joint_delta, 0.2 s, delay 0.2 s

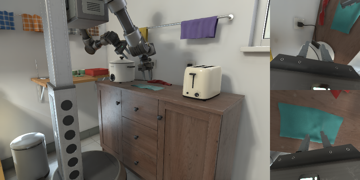R joints 30 0 -36 68 -60 -78 61, 523 -45 878, 20 -1 -98, 54 -84 12, 37. L joints 30 27 -63 128 -36 -104 16, 462 140 1059, 75 10 -65, -65 -9 -76, 40. Torso joints 944. Base. Camera -315 -1018 1080, 58 79 -23, 80 -59 -1

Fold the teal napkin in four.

R505491508479512502505500 L567529400508609501485500 T501 B500500500
